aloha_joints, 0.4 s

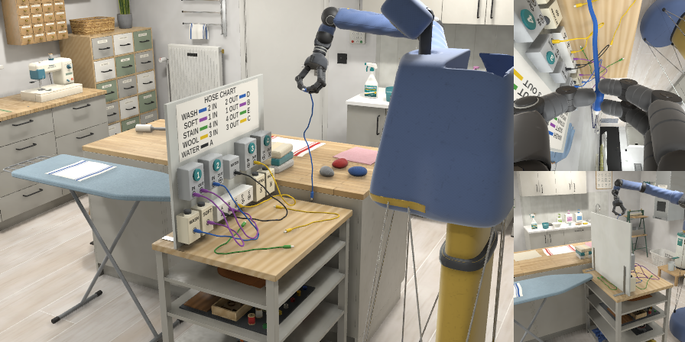R joints 132 70 -122 95 -78 40 -53, 712 -513 566, 7 52 -85, -99 14 0, 4, tips 0 -16 159, 15 8 162, -15 13 161. Torso joints 890. Base. Camera -516 1993 1134, 49 -81 -32, -86 -51 -2
[2.298, 1.227, -2.127, 1.658, -1.362, 0.699, -0.922, 0.02, 0.000, -0.016, 0.159, 0.015, 0.008, 0.162, -0.015, 0.013, 0.161, 0.890, 0.000, 0.000, 0.000]

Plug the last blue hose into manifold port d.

[2.301, 1.225, -2.124, 1.654, -1.370, 0.703, -0.925, 0.00, 0.000, -0.009, 0.155, 0.015, 0.000, 0.157, -0.015, 0.006, 0.157, 0.890, 0.000, 0.000, 0.000]
